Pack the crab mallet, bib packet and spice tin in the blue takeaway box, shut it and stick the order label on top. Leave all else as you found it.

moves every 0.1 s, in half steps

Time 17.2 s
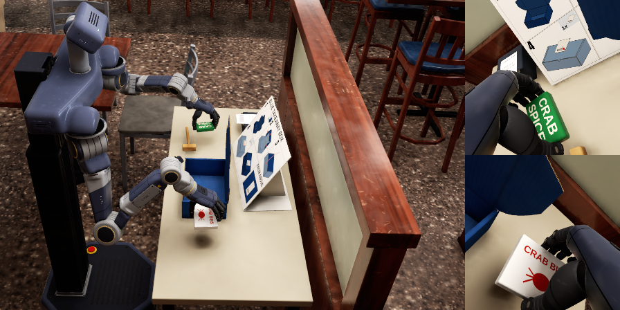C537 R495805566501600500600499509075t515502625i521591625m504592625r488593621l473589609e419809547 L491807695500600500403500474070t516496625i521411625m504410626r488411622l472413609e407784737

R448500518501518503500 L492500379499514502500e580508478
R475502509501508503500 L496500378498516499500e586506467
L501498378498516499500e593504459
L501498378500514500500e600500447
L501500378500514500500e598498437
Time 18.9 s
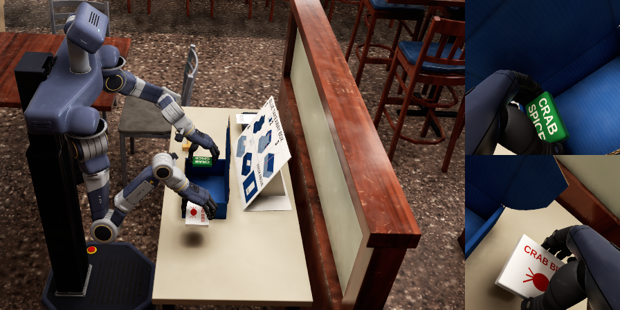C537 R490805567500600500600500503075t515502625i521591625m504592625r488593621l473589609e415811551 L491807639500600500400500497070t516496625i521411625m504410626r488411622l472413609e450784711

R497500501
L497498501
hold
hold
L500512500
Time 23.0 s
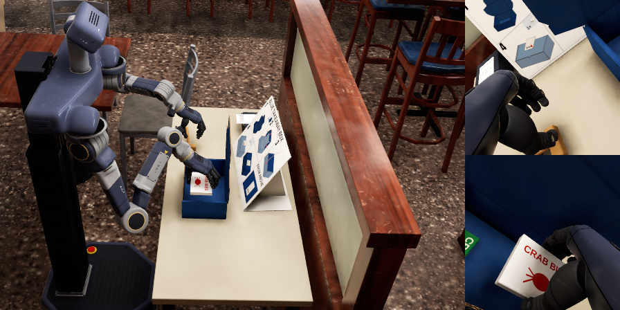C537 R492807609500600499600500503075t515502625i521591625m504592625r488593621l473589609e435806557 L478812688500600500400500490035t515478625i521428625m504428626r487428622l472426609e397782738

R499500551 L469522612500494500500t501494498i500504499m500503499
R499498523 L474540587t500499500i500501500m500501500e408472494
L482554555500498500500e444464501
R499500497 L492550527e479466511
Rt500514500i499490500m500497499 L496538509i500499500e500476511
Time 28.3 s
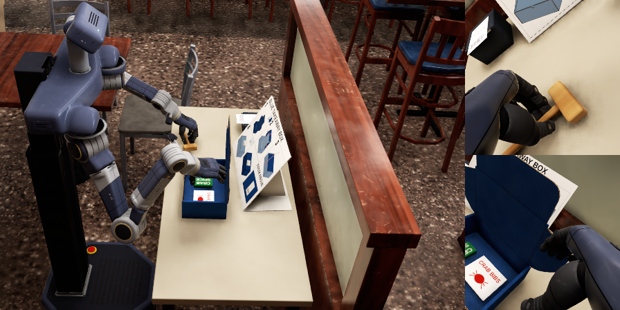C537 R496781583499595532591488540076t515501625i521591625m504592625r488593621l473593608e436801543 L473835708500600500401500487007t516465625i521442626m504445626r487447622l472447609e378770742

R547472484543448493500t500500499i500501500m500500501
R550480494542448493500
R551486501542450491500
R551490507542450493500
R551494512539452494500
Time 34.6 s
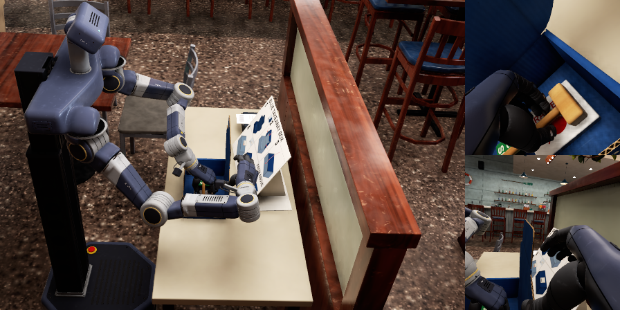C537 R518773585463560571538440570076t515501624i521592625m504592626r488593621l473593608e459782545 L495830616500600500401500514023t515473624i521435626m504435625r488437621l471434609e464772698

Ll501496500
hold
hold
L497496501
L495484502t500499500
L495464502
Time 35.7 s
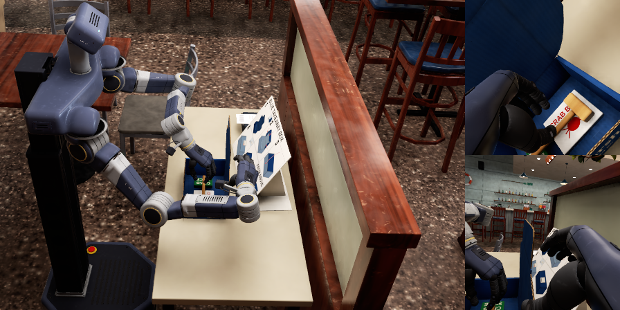C537 R518773585463560571538440570076t515501624i521592625m504592626r488593621l473593608e459783545 L490808617500600500405500531027t515474624i521432626m504432625r488431622l472430609e466763703

L470482512501560503500t500515500i500485500m500486500r500489500l500485500e478480560
L469498514500564500500m500489500r500489500e472484564
L469502514500564500500e471484562
L469502514500566500500e473482552
L469502514500566500500e477478542
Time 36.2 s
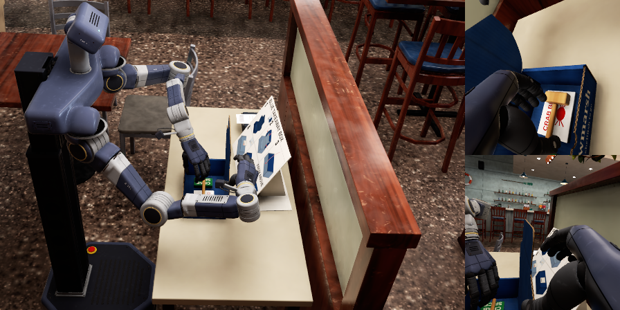C537 R518773585463560571538440570076t515501624i521592625m504592626r488593621l473593608e459783545 L482808620500600501440499580053t515487624i521419626m504419625r488418622l472416609e460757718

L469504514499566502500
L470504512499564502500
L474502511500556500500
L477500508500546500500
L485500505500528500500
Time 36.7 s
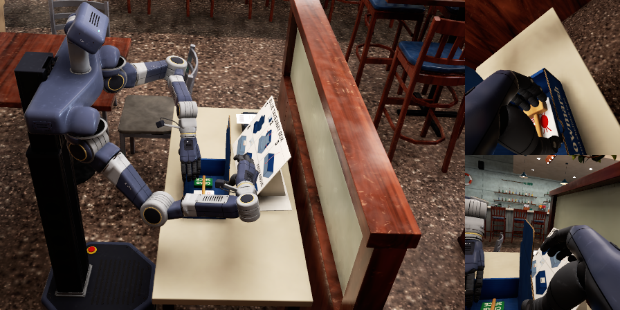C537 R518773585463560571538440570076t515501624i521592625m504592626r488593621l473593608e459783545 L475809623500600501487499599054t515487624i521419626m504419625r488418622l472416609e456755724

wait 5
L497500501
hold
hold
R496500522 L497512501
R496502543 L497522501
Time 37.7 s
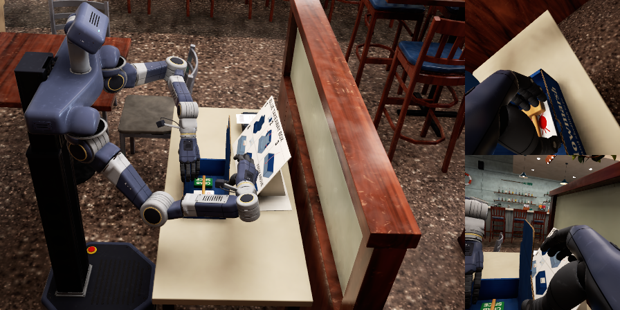C537 R518773586463560571538440570076t515501624i521592625m504592626r488593621l473593608e459783546 L475810623500600501488499599054t515487624i521419626m504419625r488418622l472416609e456756724

R497504563 L497526501e499508497
R496504569 L499526502
R497502552500500494500 L499522502
R499498525501500487500 L497518501
R497494507500500472500e495504496
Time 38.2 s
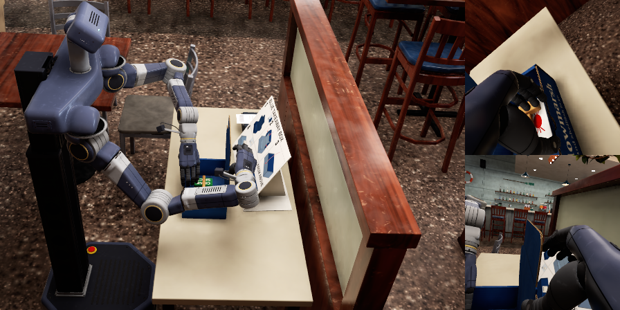C537 R517773600465562571535438571076t515501624i521592625m504592626r488593621l473593608e458787552 L475815623500600500488500599053t515488624i521419625m504419625r488418622l472416609e455758724

R496494500502500458500
R488496497501498453500
R481496499501496453500
R478498502502496451500i501500500 Li501498500
R478500502501500449500t497500501
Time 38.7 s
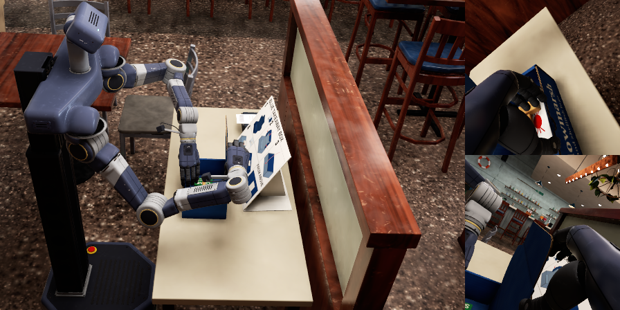C537 R515773600490570571508429570076t518501624i520592625m504592626r488593621l473593608e454791551 L475815622500600500488500599054t515488624i521420625m504419625r488418622l472416609e455758724

R480502503499502448500t495501501
R479506505496500449500t493501500i502500500 L497516503i500497501
R480510507496500449500t490501500
R484514509496500451500t492502500i502497501m500499500
R486516508493500452500t493507501i502495501m500498500 Lt500498501i501496501
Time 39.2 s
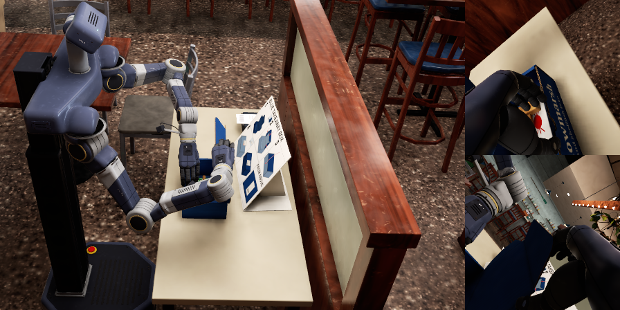C537 R511774600528566569475435572076t523502625i519593625m504592626r488593621l473593608e446799553 L475815622500600500488500599054t515489624i520420625m504419625r488418622l472416609e455758723

R486518508490500453500t493506500
R488520508488502454500t493504500 Li501495501
R490522509485504456500i502497501e467522502
R490524509485504457500t493501500m500501500 Lt500498500
R493524508484506459500t494499500i502500500
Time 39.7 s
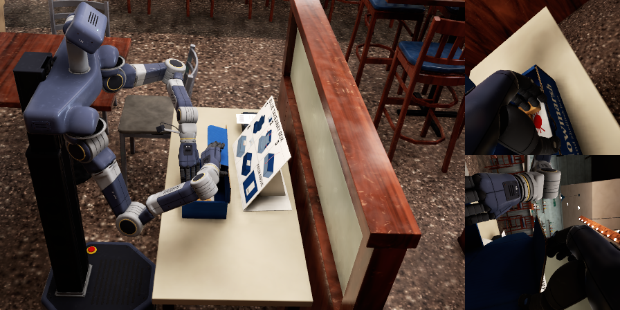C537 R508777601556555561455458579069t520506625i519590626m504590626r488593621l473593608e436805554 L475815622500600500488500599053t515488625i521420626m504419625r488418622l472416609e455758723

R494524509481510460500 Li501495500
R496524509481512460500t496497500i502502500
R500522506483512466500t496496499 Li501495500
R500516504484508476500i502501500m500501500 Li501495500
R497494497484498498500
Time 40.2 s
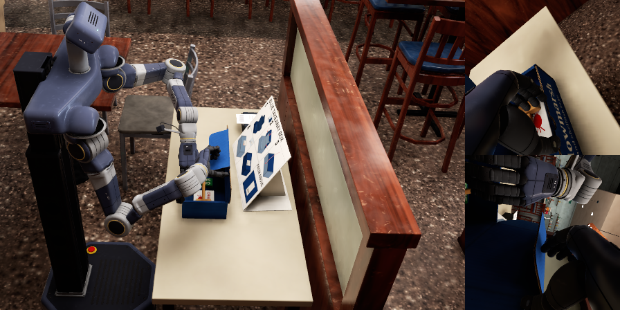C537 R508781602578541547455485588071t517505625i519591626m504591626r488593621l473593608e426810559 L475815623500600500488500599053t515487625i521419625m504419625r488418622l472416609e455758723

R496474488483486521500
R497460475482478536500 Lt499500499
R496456466479472541500t500498500i501499500e600422438 L499512504502502501500
R496466455482466536500t500498500i501499500e580414428 L497492518500510496500
R496480445482462529500e556414428 L496464537495516490500t500496500i500502501m500504500r500504500l500504500
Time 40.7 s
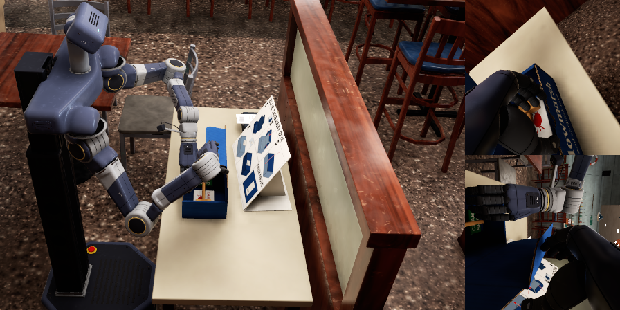C537 R506773595551568552440484578075t515502624i520593625m504592626r488593621l473593608e447794545 L475814624501600500491500600055t515487624i522415625m504419625r488418622l472416609e454758725

R498488439484460524500i501499500e545416436 L500436560490524483500t500495501i499508500m500505500r500505500
R502494441484462518500t500504500i501495500m500496500r500496500l500496501e532406429 L505424586485530479500i499510500m500505500r500505500l500504500
R520512450484464509500t500512500i500487500m500488500r500488500l500488501e523396430 L521424622482538474500t500497500i500505499m500504500r500504500l500504500e392544563
R536530458481468503500t500512500i500487500m500488500r500488500l500487501e525390448 L537426646479546470500t500495499i500503499
R542540469483476500500t500511500i500488500m500488500r500488500e527410476 L549430638478548470500t501483497i500508499m500505499
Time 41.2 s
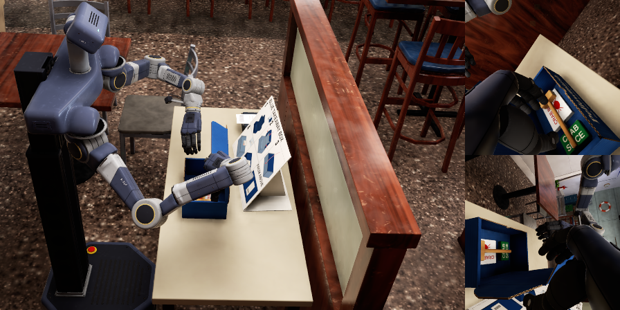C537 R509775580521582553418485556056t515511624i521581625m504582626r488583621l473581610e456768527 L481795651520596482523513596040t515480624i521425625m504425625r488425622l472423609e430763741

R539540477486484497500t500508500i500495500m500494500r500495500e526432495 L557430611478548470500t500496500i500502500m500501500
R524526488493490497500t500503500i500496500m500495500r500495500l500498500e517462505 L563426568479546472500t500505501i500499501m500499500
Rt500503500e507486503 L565424532479542472500
Ri500498500 L563436514482540476500
Rt500508499i500495499m500497499 L561454513488538480500e573462467
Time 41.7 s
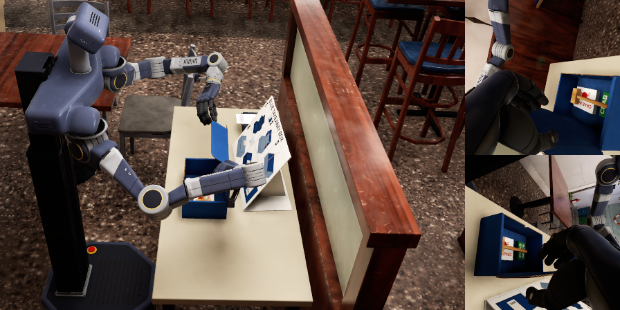C537 R515781577518585549414490549041t515518625i521574625m504574626r488575622l473577609e460759526 L498776667531582452564520574039t515480624i521426626m504426625r488425622l472423609e437761738

Rt500501500i500501500m500500499 L558490521501534487500e573454462
Ri500501500m500501500 L555524530511532494500e569458456
L541540531516526498500
L528538528515518500500
L513524516511508500500
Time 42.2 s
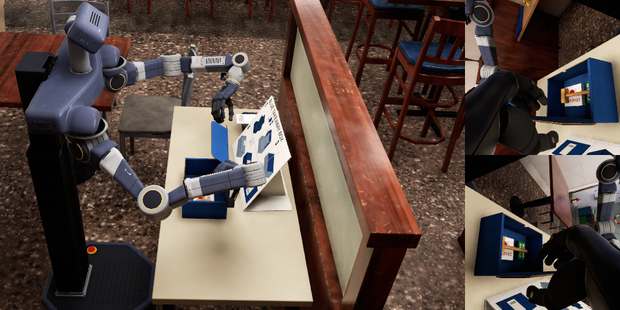C537 R515781577518585549414490549040t515520624i521574625m504575625r488575622l473577609e460758526 L511780674521584450583512555040t515481625i521426626m504425625r488425622l472423609e452752728

L502506505504502500500
hold
hold
L498500499
hold
hold
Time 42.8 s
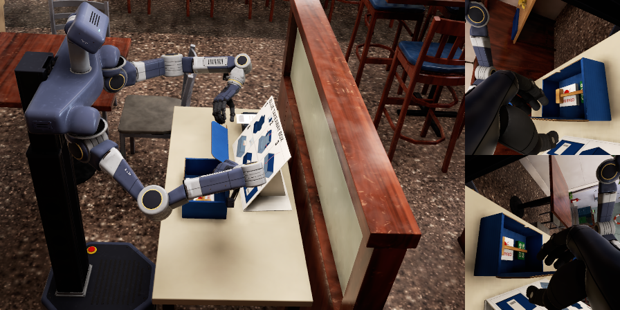C537 R515781577518585549414490549040t515520624i521574625m504575625r488575622l473577609e460759526 L512781675521585452583510554040t515481625i521426626m504425625r488425622l472423609e453752727

L498500499
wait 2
R498510506496496505500e512486509 L498510493504504506500
R499522513494492510500e521474517 L499522487506508511500
R500532522490488513500e530462527 L502532479509512514500
R501538524487486516500e533450537 L501538477511514515500
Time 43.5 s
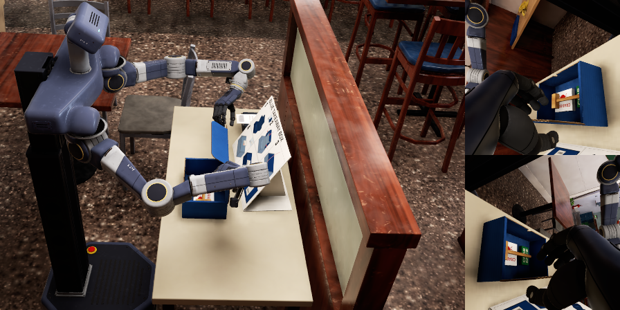C537 R515786579510588546412486545040t515520624i521574625m504575625r488575622l473577609e463754529 L512786672512588454585514550040t515481625i521426626m504425625r488425622l472423609e458751722

R500532522489490513500e530468538 L497534480510510513500
R496522516493500508500e513492520 L495524485507500509500
R489514511499522504500 L491512490503476503500
R485506505501542503500 L486506492499456502500
R479500505505546509500 L479500494494454510500e451534547
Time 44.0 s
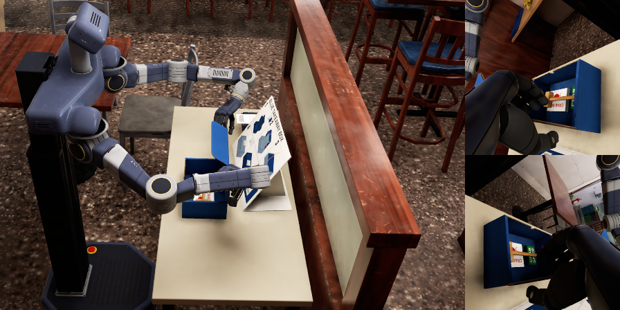C537 R514792583507591541419481556040t515520624i521574625m504575625r488575622l473577609e462753527 L511792669510591460577518561040t515481625i521426626m504425625r488425622l472423609e457756723

R476498508510542517500 L475498492489460517500e456532536
R476502508513540516500 L476502490487460516500e449536536
R475504509513542511500 L477504489487458512500e438542538
R473504513513544510500l499500500 L474504485486456508500t501498500e430548535
R473504515516544508500t501502500 L474504483485456505500e429552528
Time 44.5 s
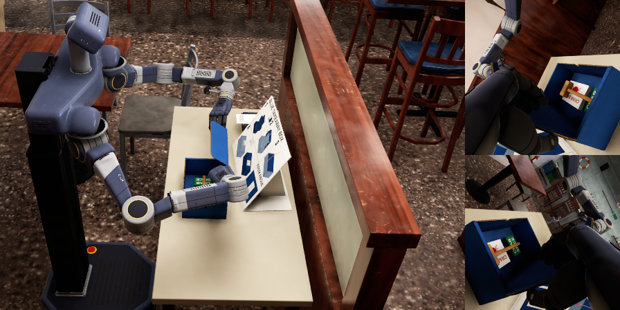C537 R508792586514588546450466580042t514517625i521574625m504575625r488575622l473578609e447763515 L505793665516588455545534583043t513483625i521426626m504425625r488425622l473422609e441766733

R474502516517538505500t502503500l499499500 L477502482481460503500t502496499e431552518
R476502516520532504500t502504500 L479502483478466502500t503495499e435554507
R478502517526526499500t503505499 L479502483473474498500e439558495
R478500517531520493500l499498500 L477500482471482493500t503495500l499502500
R478500517532514489500t503505499 L478500480468486488500
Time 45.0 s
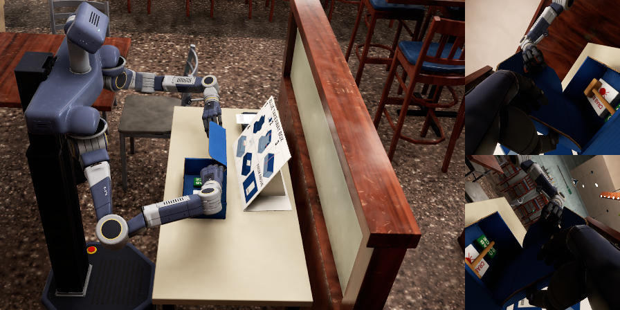C537 R503793591528576558474448581042t515518624i521574625m504575625r488575622l473577609e429778512 L500793660531577444520552583041t515482624i521426626m504425625r488425622l473423609e422781735

R479500520533512487500t502505500e446566528 L480500479467488485500t502495500
R481502521533510487500l499500500e450564534 L485502479468490483500
R485504522533508487500t501505500l500501500e457562543 L487502478470492484500l500499500
R489504523532508485500t500504500e464558548 L491504475470492484500
R492504525529508486500 L495504474472492485500t500496500
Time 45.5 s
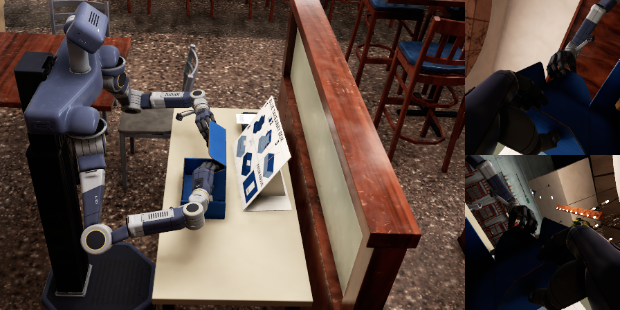C537 R499792597543551574474428565039t516520624i521574625m504575625r488575622l472577609e415796522 L497792654547551428522572566039t516480624i521426626m504425625r488425622l472423609e409799722

R495504524524506488500 L498504478475494486500
R499504519519504490500 L498504482482496491500t499498500
R500500506505500498500 L498502495496500499500
R499498491490496505500t500501500 L498498510510504506500t499500500
R501496481477494510500 L501494520522506511500e523460552
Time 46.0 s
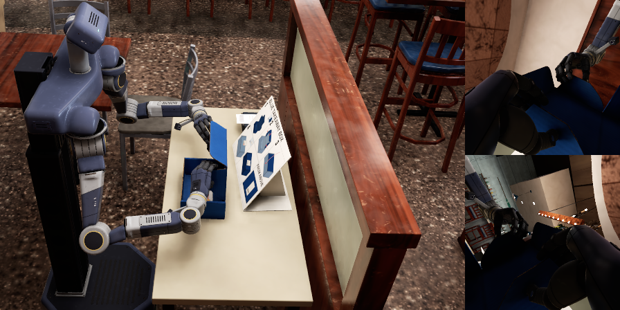C537 R499792600547540578471423557038t515521624i521574625m504575625r488575622l472577609e413801528 L497793651552541425525577559037t515478624i521426626m504425625r488425622l472423609e407803716

R503496475468492515500 L503494525530508516500t500501500
R510496474462488520500t500499500 L507496526537512521500
R515494474458486520500t500495500i500504500m500503500r500503500l500504500e567412440 L513496527541514522500t500504500i500497500m500497500r500497500l500497500
R515492474460482510500t500485500i500512500m500512500r500511500l500512500e568412454 L513492527541518512500t500514500i500488500m500489500r500488500l500489500
R510488476463474496500t500484500i500513500m500512500r500512500l501509500e565422472 L509488527537526499500t500517499i500487499m500488500r500487500l500488500
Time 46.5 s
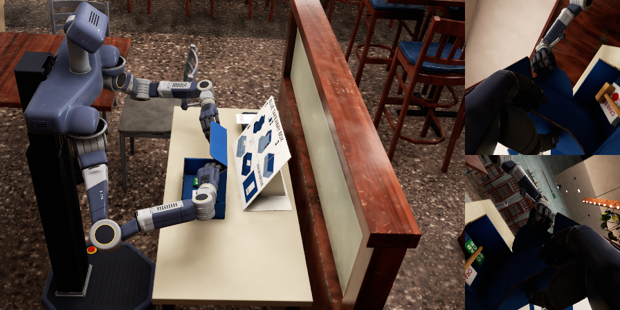C537 R502792592530573562473444578048t515516625i521579625m504579626r488579622l472582610e427781513 L500793659534573440522555580047t515484625i521422626m504421625r488421622l472418609e420784733

R503476475469464486500t500490500e567428488 L501476524532538489500t500511500
R501466477475460486500i500503500l500502500e565434498 L499466523525540486500t500504500i500497500
R503462475490482503500l500502500e539456500 L501464524509516504500
R506466474503512525500l499502500e507478494 L505466526495486524500t500499500
R510472474506534539500l500501500e487490489 L509472527491466539500
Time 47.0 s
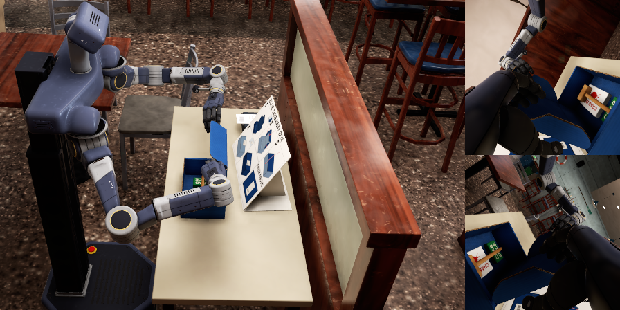C537 R503785585518582555459456580066t515506624i521587625m504587625r488588622l473589609e438767511 L501785666522582447536544582067t515495624i521413626m504413625r488412622l472410609e432771737

R515480474507546548500e480492486 L512478529492454548500
R521486474504554555500e477486482 L519486527493446555500
R527492476502558561500e479478481 L525492525494442560500
R526498482501558563500e485472483 L526498521495442562500e484474519
R524502488501556563500e491464486 L524504516495444562500e491466518
